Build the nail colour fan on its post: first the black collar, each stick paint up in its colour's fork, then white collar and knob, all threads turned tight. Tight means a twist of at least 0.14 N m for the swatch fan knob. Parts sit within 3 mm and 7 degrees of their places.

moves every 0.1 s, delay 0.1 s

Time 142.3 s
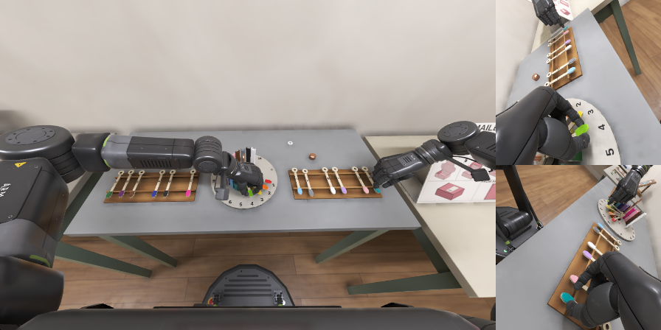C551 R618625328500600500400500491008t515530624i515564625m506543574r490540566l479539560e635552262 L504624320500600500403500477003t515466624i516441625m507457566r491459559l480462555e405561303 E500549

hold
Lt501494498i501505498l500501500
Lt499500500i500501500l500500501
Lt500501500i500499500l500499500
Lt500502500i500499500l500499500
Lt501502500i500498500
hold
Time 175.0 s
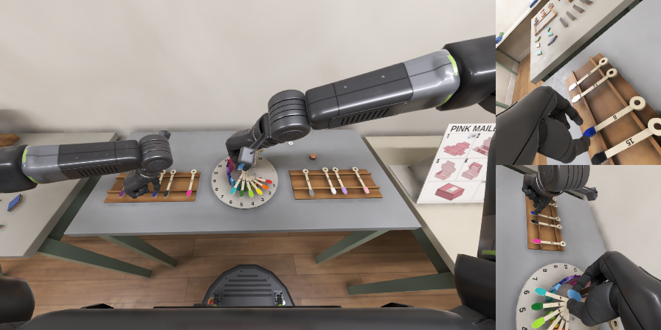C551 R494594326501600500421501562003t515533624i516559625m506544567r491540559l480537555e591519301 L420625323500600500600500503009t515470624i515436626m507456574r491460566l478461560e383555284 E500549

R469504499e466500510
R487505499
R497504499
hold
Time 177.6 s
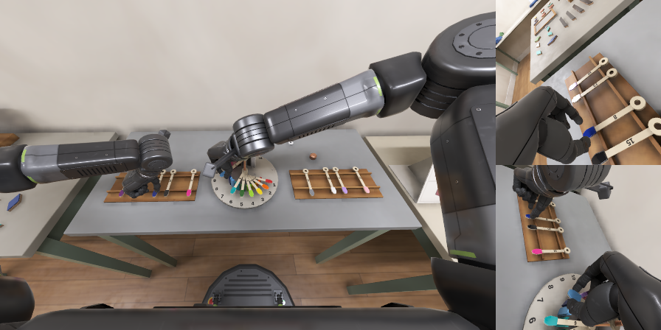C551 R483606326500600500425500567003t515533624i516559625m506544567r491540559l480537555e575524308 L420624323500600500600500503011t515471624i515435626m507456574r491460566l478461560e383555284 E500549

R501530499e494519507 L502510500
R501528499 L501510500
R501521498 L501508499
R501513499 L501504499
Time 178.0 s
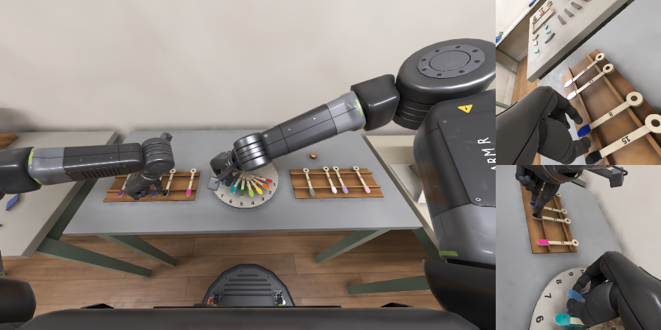C551 R483617326500600499425501567003t515533624i516559625m506544567r491540559l480537555e573531311 L420628323500600500600500503011t515472624i515435626m507456574r491460566l478461560e383556284 E500549

R501505499
hold
hold
Rt501508498i502492498 Lt500497500i500503500
R501499499t500503499i500497499 L501499499t500495500i500505500
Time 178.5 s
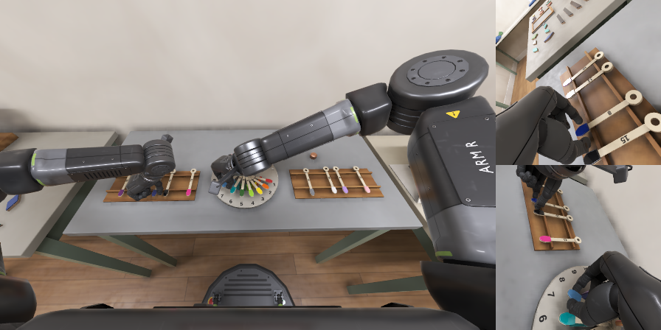C551 R483619326500600500425500567003t515533624i516559625m506544567r491540559l480537555e573535312 L420629323500600500600500503011t515472624i515435626m507456574r491460566l478461560e384557284 E500549

Rt500499500i500501500 Li500506500
Rt500499500 Lt500496500i500506500
Rt500498500i500502500 Lt500496500i501506500
Rt500498500i499502500 Lt501497499i501504498
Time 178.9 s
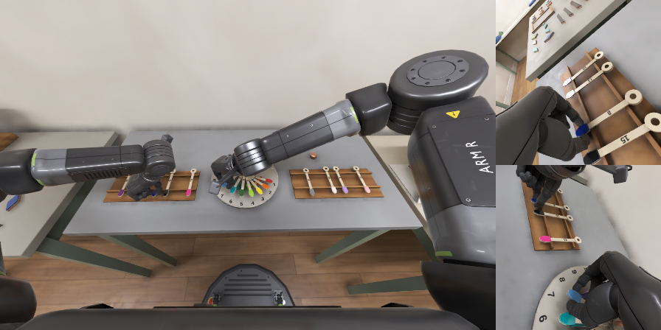C551 R483619325500600500425500567006t515531624i516560626m506544567r491540559l480537555e573535312 L420629323500600500600500503005t515468624i515440626m507456574r491460566l478461560e384557284 E500549

Rt500498500 Lt501493498i501508497m500500498r500500498l501499498
Rt500499500i499503500m500500502r500500501l500500501 Lt501488496i502512495m500500497r500500497
Ri500502500m500501503r500500502l499501503 Lt501488496i502511496m500500497l501499497
Rm500501504 Lt501488496i502512496m500500497r500500497
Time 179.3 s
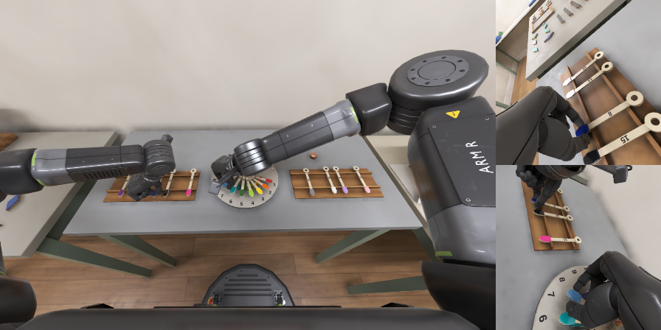C551 R483619325500600500425500567009t515529624i515563626m507544568r491540560l480537556e573535312 L420629323500600500600500503003t515467624i516441625m507456572r491460563l479461558e384557284 E500549

Rm500501503r500500502 Lm500500497r500500497l500500498
Rr500500502 Lm500500497l500500498
Rm500500502l500501501 Lm500500497r499500497l500500498
Rr499500502
Rm500500502r499500502 Lm500500498l501501500
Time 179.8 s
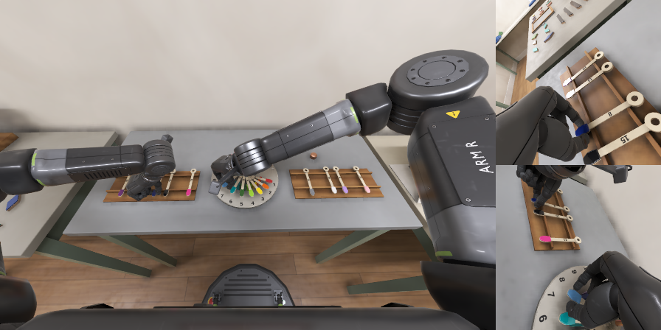C551 R483619325500600500425500567010t515529624i515564626m507545572r491540563l478539559e573535312 L420629323500600500600500503003t515467624i516441625m507456567r490460560l479460554e384557284 E500549

Rr500500502
Rm500499501r500500502l501500501
Rm500499501
Ll501501501
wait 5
R501495499 L501490499
R501489499 L501478499500501500500
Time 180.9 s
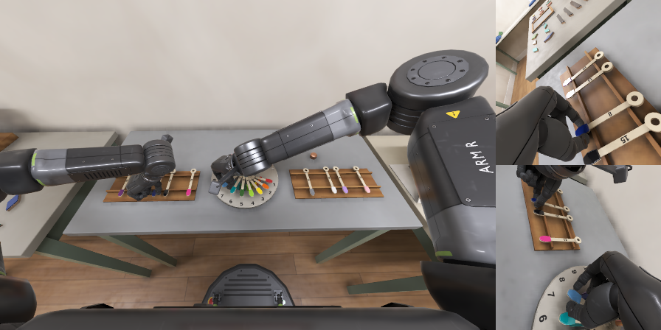C551 R483619325500600500425500567009t515529624i515564626m507544574r490540566l479539560e573535312 L420629323500600500600500503003t515467624i516441625m507456566r490460559l479462555e384557284 E500549

R502481499 L503460499500506500500e497480495
R506477499500499500500 L507446500500513500500e498464495
R528481499500496500500 L516439502500521500500
R553490499500492500500e551486481 L526442503500526500500e507448499
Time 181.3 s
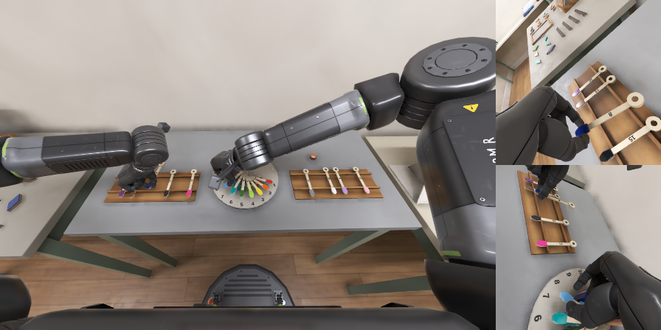C551 R485613326500600500425500566009t515529624i515564626m507544574r490540566l479539560e574531311 L422614323500600500600500492003t515467624i516441625m507456566r490460559l479462555e382550282 E500549

R571497500500488500500e564487473 L538451504500528500500e516450506
R574502499500484500500e565494468 L547460506500528501500e523453512
R567505498500484500500e556498468 L548476505500525501500e523472515
R558505499500485500500e545499469 L545486506500523500500e524482517
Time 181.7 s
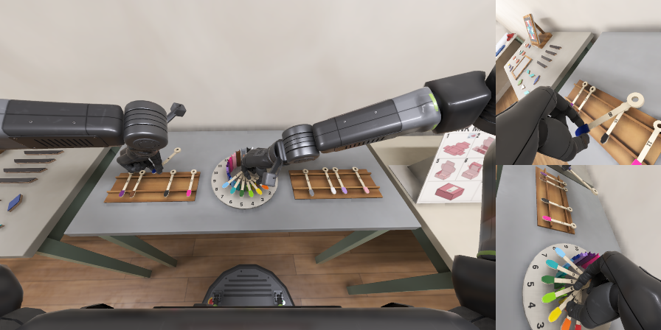C551 R510613326500600500415500552009t515529624i515564626m507544574r490540566l479539560e596527302 L436596325500600500590500456003t515467624i516441625m507456566r490460559l479462555e387532285 E500549

R552503500500486500500e543510470 L542493506500520499500e523489517
R554504501500485499500e552533465 L544496507500521499500
R558505500500484500500e555550459 L548497507500522500500
R565506499500483500500e546548457 L553499507500523500500
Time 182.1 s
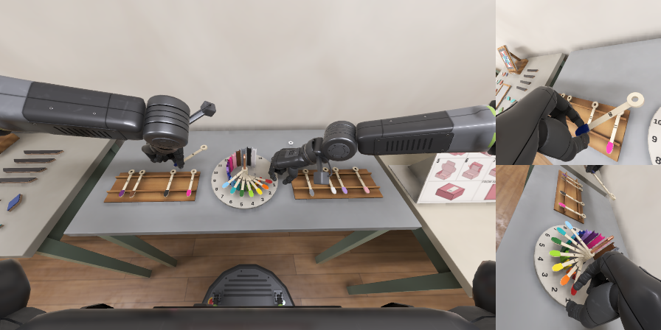C551 R531614326500600500407500536009t515529624i515564626m507544574r490540566l479539560e615532289 L453594328500600500574500433003t515467624i516441625m507456566r490460559l479462555e397526292 E500549

R572506499500481500500e537534456 L558499507500523500500
R576506499500480499500 L554501507501519499500
R577507499500479499500 L540503505501511499500
R576508499500480499500 L523505503500504499500
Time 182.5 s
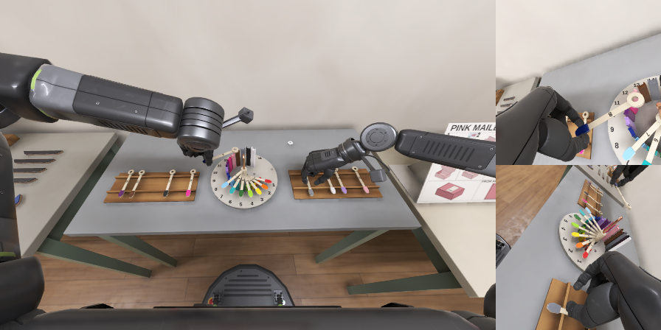C551 R558617326500600500401500512009t515529624i515564626m507544574r490540566l479539560e630547272 L473594331499600500553500415003t515467624i516441625m507456566r490460559l479462555e410524300 E500549

R574509500500483499500e509507481 L509505501
R563510500500487499500 L501504500
R543513500
R521514499
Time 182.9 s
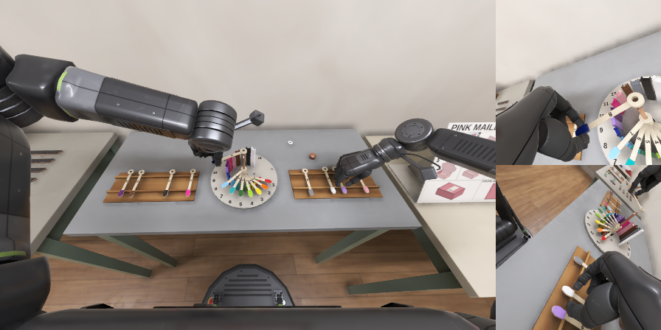C551 R585621326499600500400499492009t515529624i515564626m507544574r490540566l479539560e634551263 L478596332500600500551500414003t515467624i516441625m507456566r490460559l479462555e415526303 E500549

R507509500500499499500
hold
hold
hold
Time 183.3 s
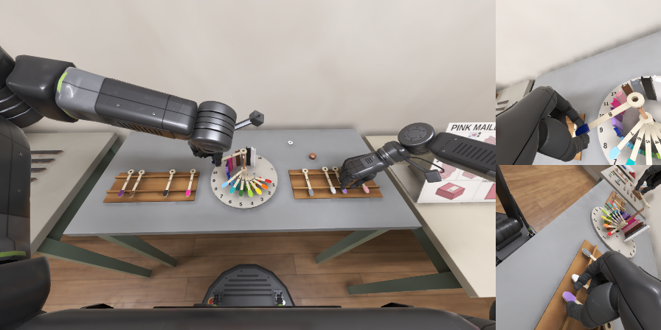C551 R589624326500600500400500491009t515529624i515564626m507544574r490540566l479539560e634552263 L478596332500600500551500414003t515467624i516441625m507456566r490460559l479462555e415526303 E500549

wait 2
R498498500 L497499499
R497498500
L497500499
R498499499
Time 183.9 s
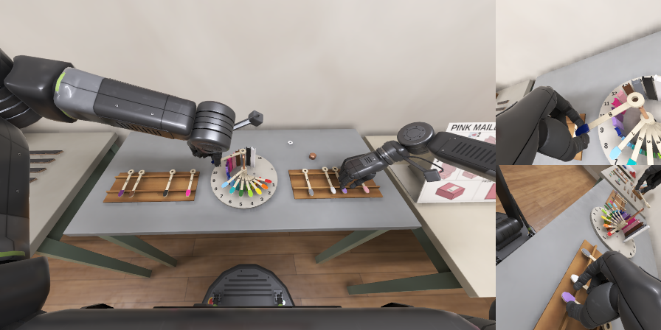C551 R589624327500600500400500490009t515529624i515564626m507544574r490540566l479539560e634552263 L477596332500600500551500414003t515467624i516441625m507456566r490460559l479462555e414526303 E500549

hold
hold
L500502498
L501505498
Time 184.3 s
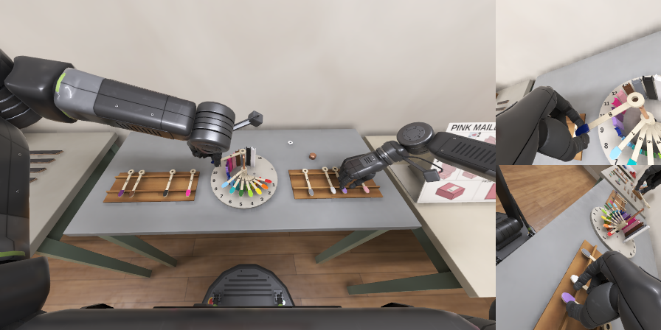C551 R588624327500600500400500490009t515529624i515564626m507544574r490540566l479539560e634552263 L477596332500600500551500414003t515467624i516441625m507456566r490460559l479462555e414526303 E500549

L501507498
L500507499
L499505500
L499504500
